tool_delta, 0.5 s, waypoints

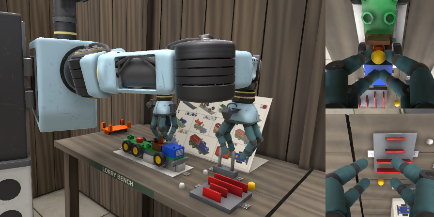R 211 229 677, 0 100 0, -74 0 67, 34, tips 18 -25 131, 19 25 131, -19 25 131, -19 -25 131. L 20 275 939, 5 99 -9, 70 3 71, 11, tips 18 12 130, 19 -16 131, -19 -6 130, -19 6 130. Base. Camera 389, 1 18 98, 100 -4 0

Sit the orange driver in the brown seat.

R500500500500500500501i500500500m500500500r500499501 L501501509500500500489t500495499i500511496m500508496r500492496 B500500500
